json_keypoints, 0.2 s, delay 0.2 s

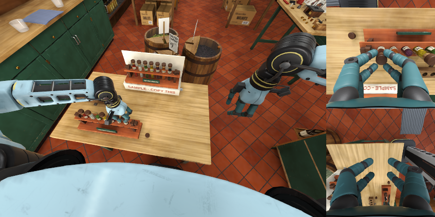R 384 -221 312, 0 0 -100, -100 2 0, 30, tips 19 -23 131, 19 23 131, -19 23 131, -19 -23 131. L 347 254 153, 0 0 -100, 1 100 0, 11, tips 19 13 131, 19 -14 131, -19 -14 131, -19 14 131. Base. Head 9 59. Camera 120 11 687, 50 8 -86, 16 -99 0
{"right": {"points": [383.9, -220.5, 431.7, 409.0, -221.1, 311.7, 358.9, -220.3, 311.7], "thumb": [18.5, -23.1, 130.9], "index": [18.6, 23.2, 131.1], "middle": [-18.6, 23.0, 131.2], "ring": [-18.6, -22.8, 131.0]}, "left": {"points": [346.9, 254.4, 273.3, 346.7, 269.6, 153.3, 346.5, 239.0, 153.3], "thumb": [19.0, 13.2, 131.0], "index": [18.6, -13.6, 130.9], "middle": [-18.6, -13.8, 131.1], "ring": [-18.6, 13.7, 131.1]}, "base": [0.0, 0.0, 0.000], "head": [0.158, 1.037]}

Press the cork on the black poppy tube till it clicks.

{"right": {"points": [383.5, -220.6, 431.8, 408.4, -221.1, 311.8, 358.9, -220.3, 311.8], "thumb": [18.5, -22.9, 130.9], "index": [18.6, 23.6, 131.3], "middle": [-18.6, 22.4, 130.4], "ring": [-18.6, -22.4, 130.4]}, "left": {"points": [365.2, 255.1, 289.2, 365.0, 265.0, 169.2, 364.8, 245.0, 169.2], "thumb": [19.0, 4.4, 131.0], "index": [18.6, -5.4, 130.9], "middle": [-18.6, -5.2, 131.1], "ring": [-18.6, 5.1, 131.1]}, "base": [-0.1, -0.2, 0.000], "head": [0.160, 1.037]}
